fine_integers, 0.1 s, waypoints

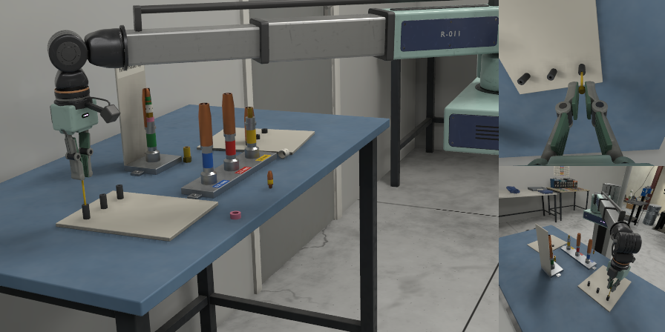R 741 617 945, 0 0 -100, 9 100 0, 8. Camera -205 1782 1388, 43 -85 -29, -90 -44 -5
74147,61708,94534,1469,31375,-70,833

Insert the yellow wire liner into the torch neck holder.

74412,58175,99062,1468,31381,-78,0
